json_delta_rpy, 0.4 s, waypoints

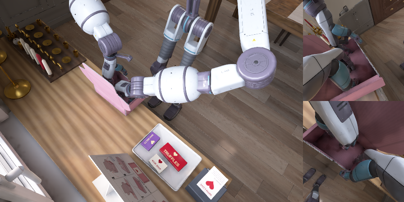R 477 -63 828, -62 -22 -75, 78 -3 -63, 26, tips 65 45 150, 33 133 153, 8 50 80. L 550 79 782, -1 1 -100, -6 100 1, 31, tips 20 -34 152, 29 -86 153, 6 -86 154. Camera 956 563 1720, -44 -34 -83, -68 73 6

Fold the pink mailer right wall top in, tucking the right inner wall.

{"right": {"position": {"x": 2.1, "y": -10.2, "z": -0.9}, "rotation": {"roll": -1.7, "pitch": 0.5, "yaw": -1.4}, "grip": 0.18, "thumb": {"thumb_x": -0.3, "thumb_y": 0.2, "thumb_z": 0.0}, "index": {"index_x": -8.6, "index_y": -10.4, "index_z": 3.0}, "middle": {"middle_x": 0.0, "middle_y": 0.1, "middle_z": 0.0}}, "left": {"position": {"x": -8.5, "y": 11.5, "z": -28.0}, "rotation": {"roll": -0.8, "pitch": 0.6, "yaw": -0.5}, "grip": 0.30, "thumb": {"thumb_x": 1.0, "thumb_y": 4.5, "thumb_z": 0.3}, "index": {"index_x": 0.7, "index_y": -0.1, "index_z": 0.4}, "middle": {"middle_x": 0.3, "middle_y": -0.4, "middle_z": 1.1}}}
